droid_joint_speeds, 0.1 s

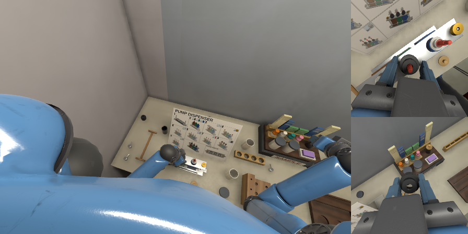R joints 39 10 133 10 -99 -9, 469 -484 1224, 64 -30 -71, -42 -91 0, 41. L joints -31 -24 120 5 -77 -14, 311 53 948, 24 -24 -94, -71 -71 0, 51. Torso joints 842. Base. Head 18 58. Camera 95 21 1753, 50 16 -85, 31 -95 0

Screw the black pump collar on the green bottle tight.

[0.00, -0.01, 0.01, 0.00, -0.01, 0.00, 0.65, -0.18, 0.56, -0.35, -0.23, -1.10, 0.19, 0.45, 0.000, 0.000, 0.000, 0.00, 0.00, 0.00]
